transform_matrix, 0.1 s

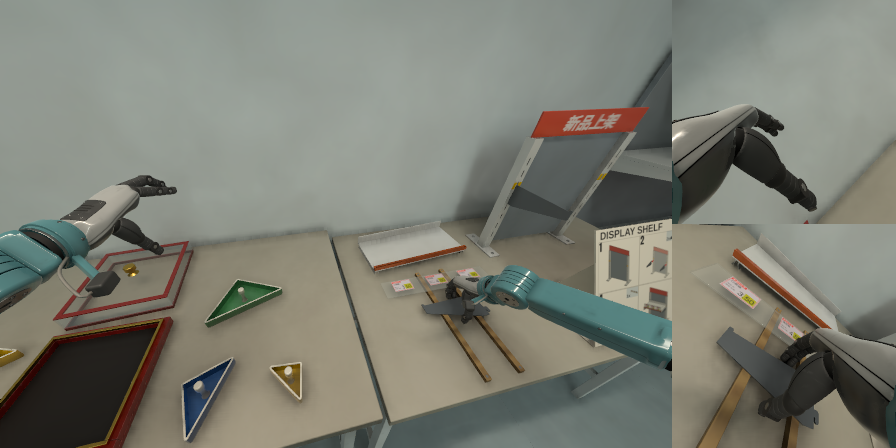R 483 -448 17, -5 0 -100, 98 -17 -5, 69, tips 16 5 125, 21 89 126, 4 89 125. L 582 231 353, 68 -19 -71, -68 18 -71, 96, tips 15 12 123, 21 -106 124, 4 -106 125. Base. Head -12 35. Camera 166 -18 589, 80 -17 -57, -21 -98 0
right matrix: 0.174 0.983 -0.054 0.483 0.985 -0.175 -0.001 -0.448 -0.011 -0.053 -0.999 0.017; gripper: 0.069; thumb: 0.016 0.005 0.125; index: 0.021 0.089 0.126; middle: 0.004 0.089 0.125
left matrix: -0.264 -0.683 0.681 0.582 -0.964 0.185 -0.189 0.231 0.003 -0.706 -0.708 0.353; gripper: 0.096; thumb: 0.015 0.012 0.123; index: 0.021 -0.106 0.124; middle: 0.004 -0.106 0.125
base: 0.000 0.000 0.000
head: -0.209 0.610

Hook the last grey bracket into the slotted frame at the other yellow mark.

right matrix: 0.175 0.983 -0.056 0.483 0.985 -0.175 -0.001 -0.448 -0.010 -0.055 -0.998 0.017; gripper: 0.049; thumb: 0.015 0.016 0.125; index: 0.021 0.078 0.126; middle: 0.004 0.077 0.125
